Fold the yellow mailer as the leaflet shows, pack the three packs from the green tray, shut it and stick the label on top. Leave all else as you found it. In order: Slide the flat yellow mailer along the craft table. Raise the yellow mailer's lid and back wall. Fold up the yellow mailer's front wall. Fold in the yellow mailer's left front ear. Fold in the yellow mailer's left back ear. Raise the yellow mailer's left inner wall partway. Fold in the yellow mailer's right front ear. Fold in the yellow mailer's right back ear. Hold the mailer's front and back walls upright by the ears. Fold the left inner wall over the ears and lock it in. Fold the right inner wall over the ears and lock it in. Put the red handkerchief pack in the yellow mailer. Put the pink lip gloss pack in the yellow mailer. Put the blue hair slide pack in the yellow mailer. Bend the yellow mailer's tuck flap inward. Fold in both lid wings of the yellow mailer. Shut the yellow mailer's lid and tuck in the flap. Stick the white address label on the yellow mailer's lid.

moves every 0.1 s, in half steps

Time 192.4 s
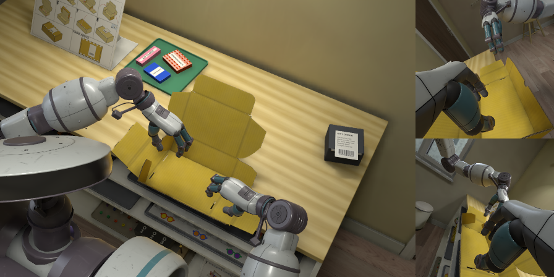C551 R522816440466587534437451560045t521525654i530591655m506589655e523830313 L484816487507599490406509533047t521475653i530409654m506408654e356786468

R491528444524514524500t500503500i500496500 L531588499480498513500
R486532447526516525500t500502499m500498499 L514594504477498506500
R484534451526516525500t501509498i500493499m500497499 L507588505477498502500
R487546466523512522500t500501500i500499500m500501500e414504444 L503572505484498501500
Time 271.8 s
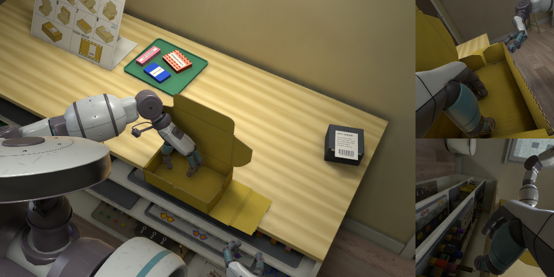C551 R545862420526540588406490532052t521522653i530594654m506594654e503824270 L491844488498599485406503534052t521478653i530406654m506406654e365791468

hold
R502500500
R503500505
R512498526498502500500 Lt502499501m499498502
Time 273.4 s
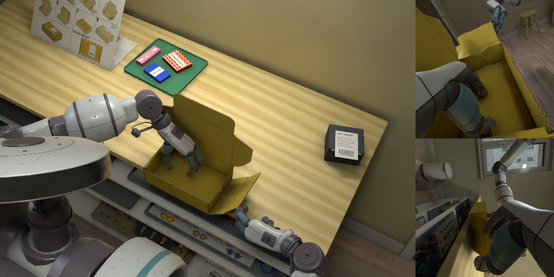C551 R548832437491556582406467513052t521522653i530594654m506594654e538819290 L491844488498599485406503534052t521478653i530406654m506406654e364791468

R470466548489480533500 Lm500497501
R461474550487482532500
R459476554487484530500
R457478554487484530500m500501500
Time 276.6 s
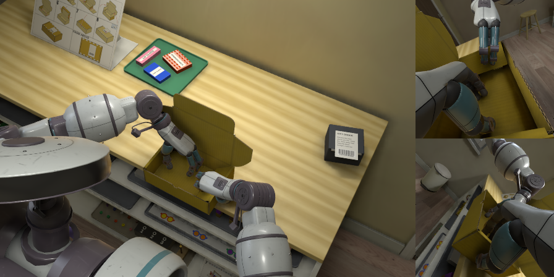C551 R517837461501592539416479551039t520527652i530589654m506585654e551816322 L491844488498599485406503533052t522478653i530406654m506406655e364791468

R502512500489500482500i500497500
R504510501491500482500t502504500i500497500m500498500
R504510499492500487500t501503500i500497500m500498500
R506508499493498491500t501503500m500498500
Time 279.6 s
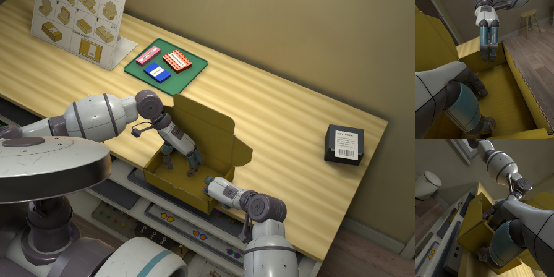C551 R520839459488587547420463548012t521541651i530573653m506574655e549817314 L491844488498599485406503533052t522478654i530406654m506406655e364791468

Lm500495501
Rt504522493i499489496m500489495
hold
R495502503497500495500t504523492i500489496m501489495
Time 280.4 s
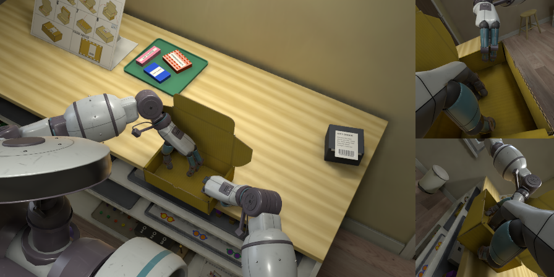C551 R520839459498591541417476550009t522542652i530571653m507572654e552815318 L491844488498599486406503533052t521478654i530406654m506405654e365791468

R495502505487500480500t504529489i499486495m500487495
R495502503487500480500
R495502503489500480500
R497502504492502487500
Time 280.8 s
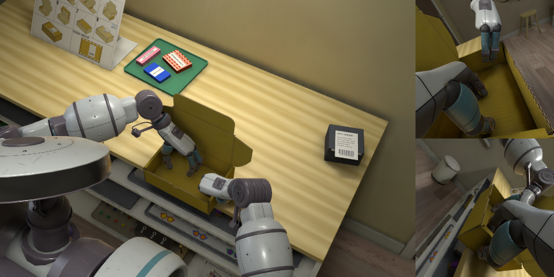C551 R520839459511594533414492551008t522542652i529570653m506570653e555813324 L491844488498599485406503533052t521478653i530406654m506405654e364791468

hold
R502502502498500500500t503531487
Lm499496501
hold
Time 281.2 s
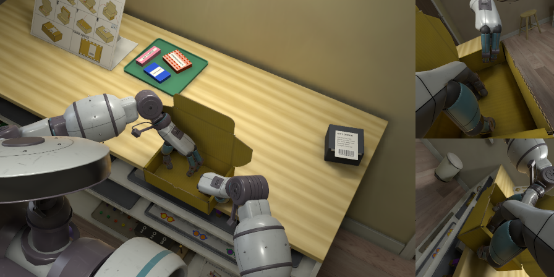C551 R520839459513594532414494551008t523541652i529570653m506569653e555813325 L491844488498599485406503533052t521478653i530406654m506405654e364791468

hold
R500506502495500491500
R498510502490500484500
R497514504487502480500t502531488m500490496 Lm500497502
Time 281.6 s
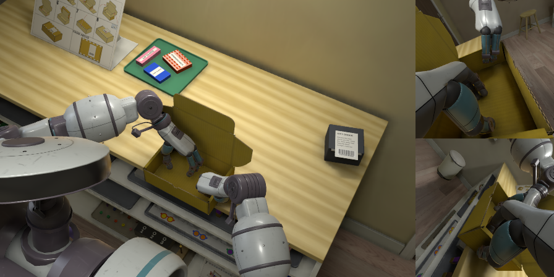C551 R520839459517594530414500551007t523541652i529570652m506569653e555813327 L491844488498599485406503533052t521478653i530406654m505405654e365791468

R497518504485502477500
R497522504483500477500
R499524504483500477500
R500528502485502477500t503531487i500486494m501493497
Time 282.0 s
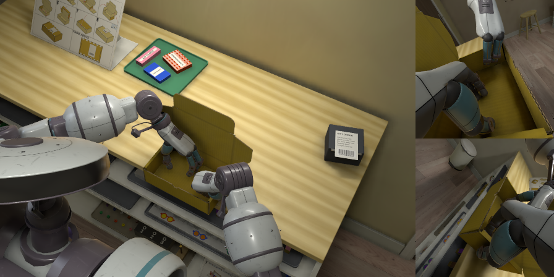C551 R519839460531593521415517551007t523540653i529568652m505567652e556811335 L491844488499599485406504533052t521478653i530406654m506405655e364791468

R500532502485502477500
R500534502483500479500 Lt501502500
R499532504485500481500
R502530502490500488500
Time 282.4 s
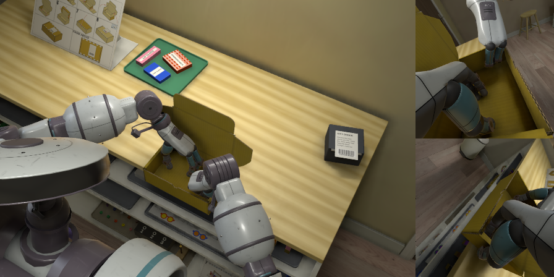C551 R519841460544589513419533549004t522540652i529565650m506565650e555811343 L491844488499599486406504533052t521479653i530406654m505406655e364791468

hold
R504528501 Lt502502501m501497501
hold
hold
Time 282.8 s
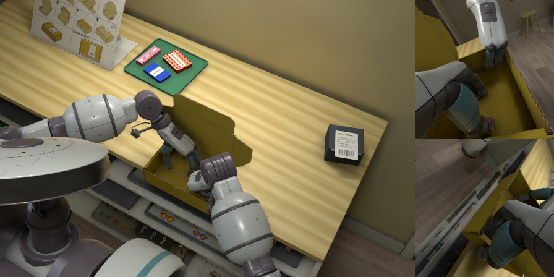C551 R519841460546588513420534549004t522540652i529565650m506564650e555811343 L491844488499599486406504533052t521478653i530406654m506405655e364791468

R504524501497500504500 L498516498507502497500
R506518499501500508500 L497508495516502490500e467500491
R506514499504500511500 L493486491520500487500e455492491
R506510499504500511500 L491458491520500487500m499500500
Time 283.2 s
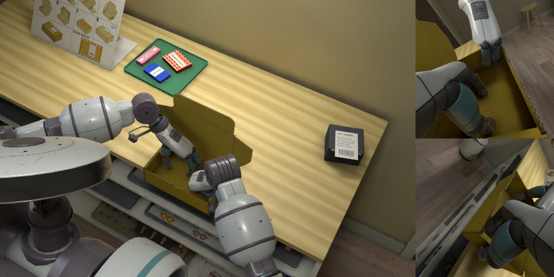C551 R519841460541590515418529549004t522541652i529565650m506565651e556811341 L490843487503600495406504534054t522479654i530406654m506403656e359790467

R506506499506500511500 L492424489515502494500t501500500m499502499
R510504502506500511500 L488406488508502501500t499499500m500503499
R524506516e499500496 L481402495501498504500
R537508532 L472406510499492504500t499499500
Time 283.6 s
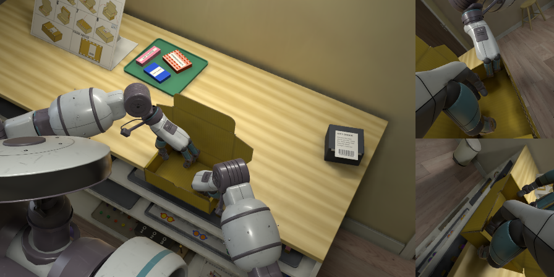C551 R522840461535592519416521550004t522543652i529567651m506566652e556811337 L488825486505600503406503535053t522479654i530406654m506405655e354784470

R544508542t503525491i500489496 L458426536496482499500
R548508542t503528489i500487495m501493497 L448442560495474493500
R550508543500500500500 L440460573494468489500
R550508543500498500500 L441460578496466489500
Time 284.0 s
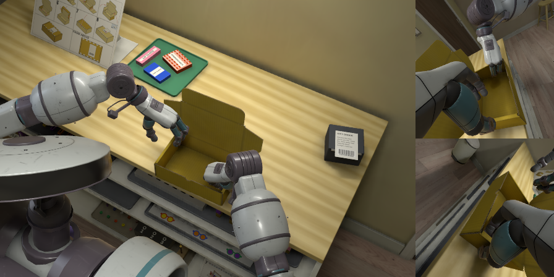C551 R531840469534592519416521550004t522542652i529567651m506567652e558808343 L478811496508600502402508519053t522479654i530406654m506406655e343777470

R550508543t504528489 L441462578496466489500
R550508543 L443464576496466489500
R550508543 L448470569496470489500
R545508538498500500500 L459474556497476491500e459474489
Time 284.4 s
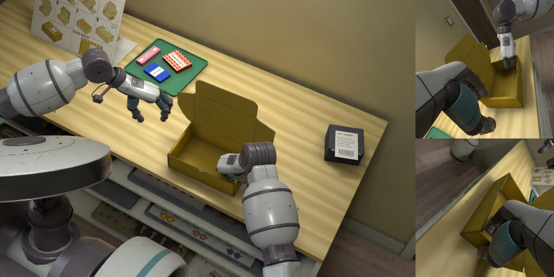C551 R541840477534592520415521549004t522542652i529567651m507567652e560805349 L468803511516599501401516495052t522479654i530406654m506406655e332771466

R529510523 L475488532499486496500
R513510508
hold
hold
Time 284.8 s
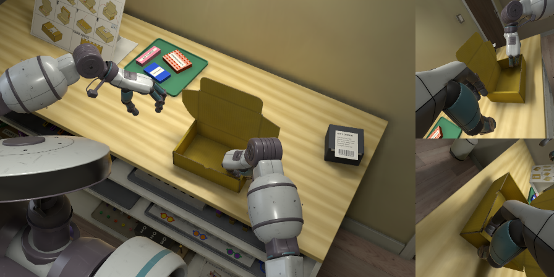C551 R544840480534592519415521549004t522543652i529567651m507567652e560804352 L464801516518598502402518489052t522479654i530406654m506406655e329769466

L502502500
hold
B504502500
B514506500
B529512500
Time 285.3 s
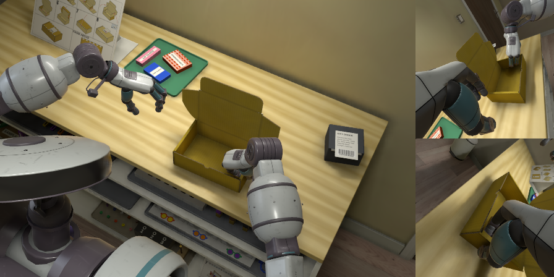C551 R544840481534592520415521549004t522542652i529567651m507567652e560804354 L464800517517598502402518489052t522479654i530406654m506406655e329769468

B542518500
B551522500
Rt503525491i500489495 B553523500
Rt504528489i500487494 B548521500
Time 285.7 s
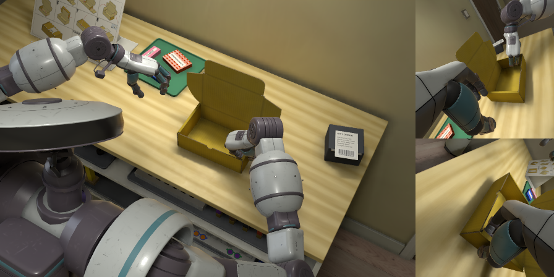C551 R547840500534592520415521549004t522542652i529567651m507567652e563804374 L467801535517598502402517489052t522479654i530406654m506406655e332769489

R500508498m500493497 B537516500
Ri500488495 B522510500
hold
hold
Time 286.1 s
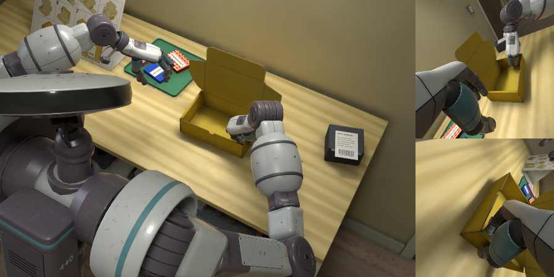C551 R549840515534592519415521549003t522542652i529566651m506566652e564804387 L469802551517598501402517489052t522479654i530406654m506406655e333769501

hold
hold
hold
hold
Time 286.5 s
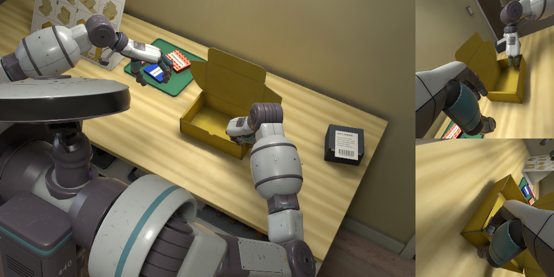C551 R548840514534592519415521549004t522542652i528567651m506566652e564804386 L468801549517598502402517489052t522479654i530406654m506406655e333769500

hold
hold
R500496500502500502500t503524491i501489495m500494497 L509504532500494502500t500501500i500499500m500499500
R502494498501500504500t501510497i500495498m500497499 L515508567497486504500t500504500i500495500m500495500
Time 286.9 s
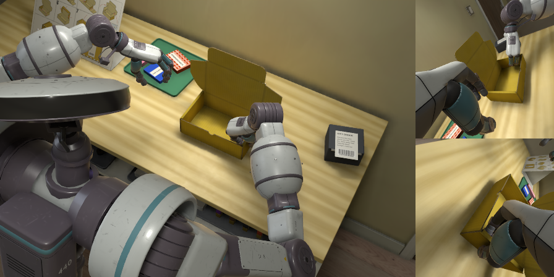C551 R548840514534592519415521549004t522542652i528567651m506566652e564804386 L468801550517598502402517489053t522479654i530406654m506406655e334769500

R504496501503500507500t500499500i499500500m501500500 L523512595497480506500t500507500i500492500m500492500
R504500501505500509500i499500500m500501500 L525514605497478508500t500510500i500490501m500490500
R502500498508500511500i500501500 L525516609497478508500t500511500i500490500m500490500
R503500496508500513500t500500499i500501500m500501500 L525514609499478508500t500511500i500490500m500490500
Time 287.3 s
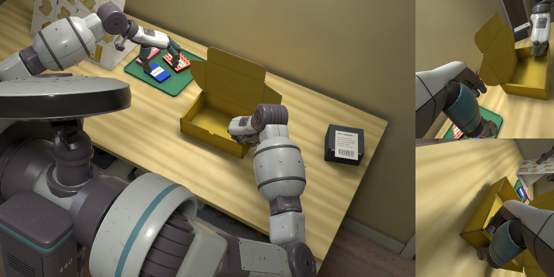C551 R549839514528593523414513550008t522540652i528568652m506568652e564805383 L474804572512599501404512473074t522489654i530394655m506394655e348771507

R503502496508500515500t500499500i500503500m500502500 L523514609499478508500t500509500i500492500m500492500
R502500498508502513500t500495500i500508501m500509500 L525514609499476508500i500495500
R502502498506502511500t500492501i501513502m500514501 L525516611499476508500
R501498496505500509500t500494501m500511502 L527516612501476508500
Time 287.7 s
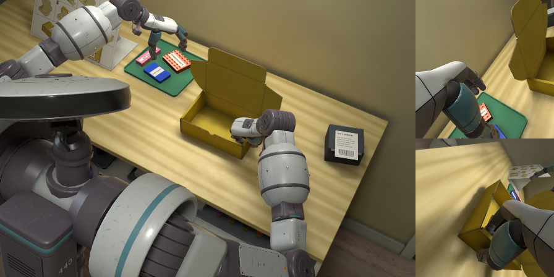C551 R549839514520594528414504551017t522537652i528574652m506574652e564806380 L478806591507600500408507460091t521498654i530387655m506387655e365771514

R496474489 L527514612501476508500e592474533
R491442482i501502501m500502501 L525514607501478508500e594468531
R490416474500504500500 L521512597501480506500e591466527
R496410465500508502500t500501500 L518512578501484506500
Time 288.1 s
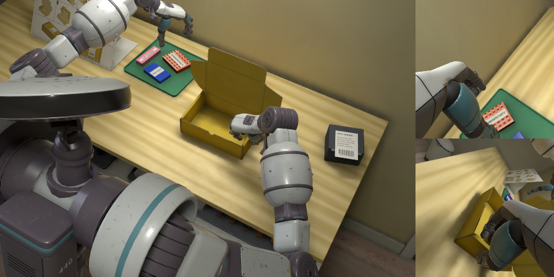C551 R547829511518594529414500551030t522532653i530583654m506583654e566805378 L484809616502600499416501445091t521498654i530386655m506387655e385765520

R513412458500518502500 L511506546501490504500
R532418454500528502500 L503502517
R542430454497536506500
R543440460496536510500
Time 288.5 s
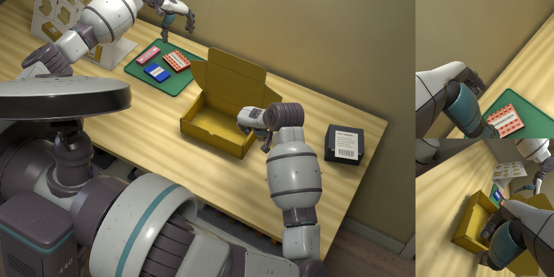C551 R552812502521594525425499566029t522533653i530583655m506583654e571801371 L486810621500600499419499442091t521498654i530386655m506386655e392762522

R541458470497532516500
R542474478496528522500e501504480
R539486484496526526500
R538488488496526526500
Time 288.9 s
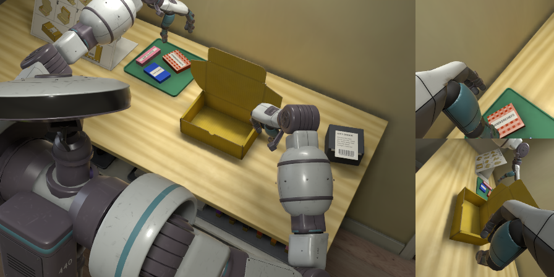C551 R560805496512597519441491580029t522533653i530583655m506583654e572801366 L485810621500600499419499442091t521498654i530386655m506386655e391762522

R536488488496526526500
R537488486496526526500 L500500500
R532490487496522524500
R528492490497518518500
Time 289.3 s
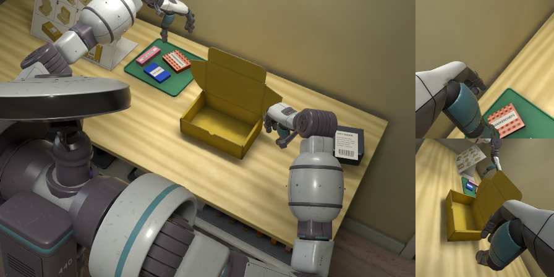C551 R566803493499599516457485589029t522533653i530583655m506583654e572802363 L485810622500600499419500442091t521498654i530386655m506386655e391762522

R515498494498510510500
R505500497499504504500
hold
hold
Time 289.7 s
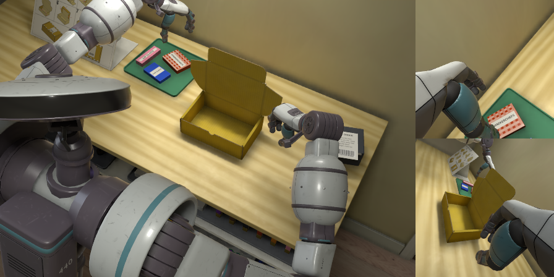C551 R568802492493599516464483592029t522533653i530583655m506583654e572802361 L485810622500600499419500442091t521498654i530386655m506386655e391762522

hold
hold
R500502498 L500500500
R499504496 L500498500
hold
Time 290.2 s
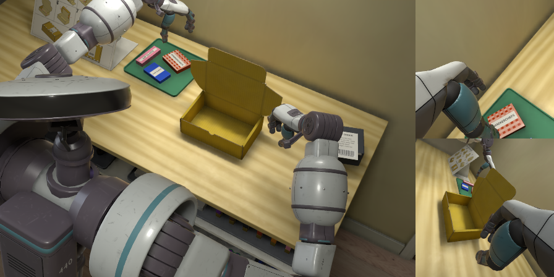C551 R568802492493599516464483592029t522533653i530583655m506583654e571802361 L485810622500600499419499442091t521498654i530386655m506386655e391762522

hold
hold
hold
L500528500
L498556500
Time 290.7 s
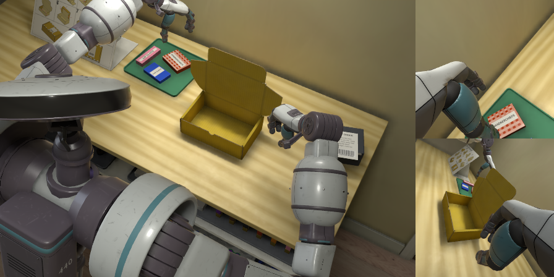C551 R568802492493599516464483592029t522533653i530583655m506583654e571802361 L485811622500600500419500442091t521498654i530386655m506386655e392763522

L496584499
L494590501
L496590501
L498586500
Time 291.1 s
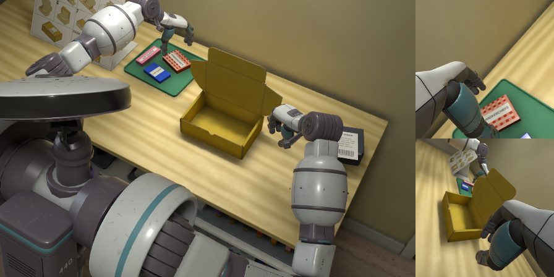C551 R568803492493599516464483592029t522533653i530583655m506583654e571802361 L485826622500600499419499442091t521498654i530386655m506386655e394769519

L498572500
L500558500
L500544500
R500500500 L500532500
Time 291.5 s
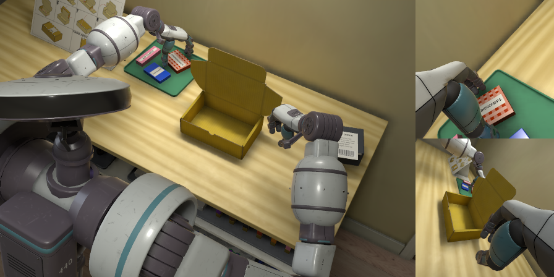C551 R568802492493599516464483592029t522533653i530583655m506583654e571802361 L485841622500600499419499442091t521498654i530386655m506386655e398773517

L500518500
hold
hold
hold
L500504500
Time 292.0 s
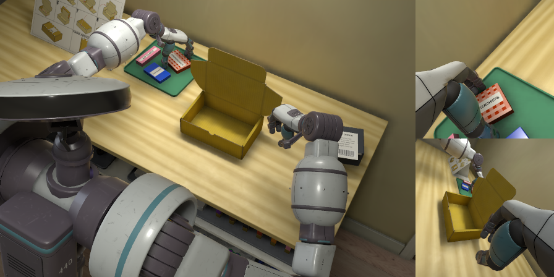C551 R568802492493599516464483592029t522533653i530583655m506583654e571802361 L485843622500600500419500442091t521498654i530386655m506387655e399774516

hold
L500506500
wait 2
L498504500t500499500i500503500m500503500
Lt500497500i500504500m500505500
Li500504500
Lt500497500i500504500
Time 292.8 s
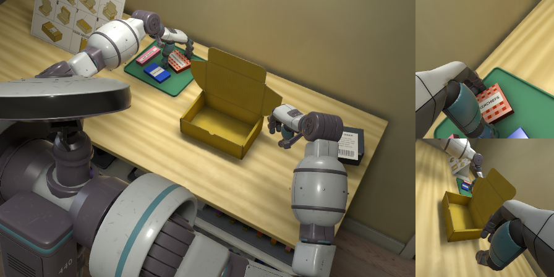C551 R568803492493599516464483592029t522533653i530583655m506583654e571802361 L485844622500600500419500442087t522496654i530390655m506388654e399774516

Lt500497500i500504500m500505500
Li500504500m500505500
Lt500497500i500504500m500505500
Li500504500m500505500
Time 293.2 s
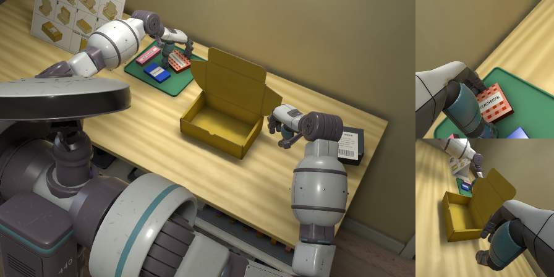C551 R568802492493599516464483592029t522533653i530583655m506583654e571802361 L485844622500600500419500442080t522494654i529395655m506391654e399774516

Lt500497500i500505500m500505500
Lt500497500i500505500m500505500
Lt500497500i500505500m500505500
Lt500501500i501500500m500505500
Li500499500m500505500
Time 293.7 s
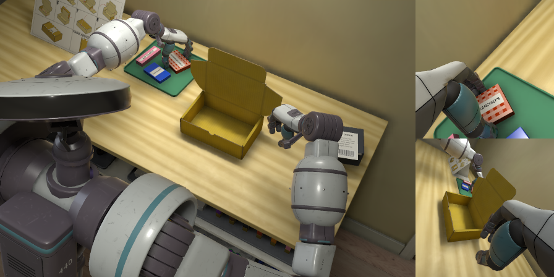C551 R568802492493599516464483592029t522533653i530583655m506583654e571802361 L485844622500600500419500442074t522492654i530399655m506395654e399774516

Lm500505500
Lm500505500
Lm500505500
Lm500505500
Lm500505500
Lm500505500
Lt500499500i500501500m500501500
Lt500494500i500504500m500501500
Lt500490500i500506500m500502500
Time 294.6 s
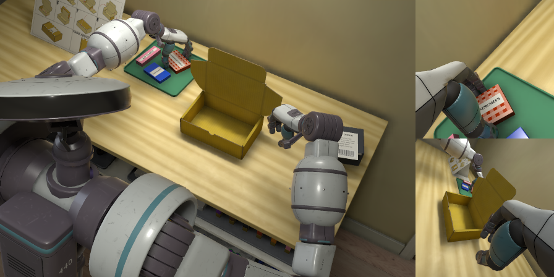C551 R568802492493599516464483592029t522533653i530583655m506583654e571802361 L485844622500600500419500442073t522493654i530399655m506400655e399774516

Lt500490500i500506500m500504500
Lt500489500i500507499m500506499
Li500508499
Lm500506499
hold
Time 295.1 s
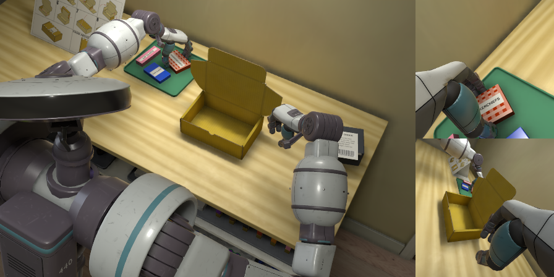C551 R568802492493599516464483592029t522533653i530583655m506583654e571802361 L485844622500600500419500442069t521490654i530401655m506401654e399774516

L498486500e489490504
L498456500e476482508
L495422491500502500500e458480509
L488406474500506500500e441484505
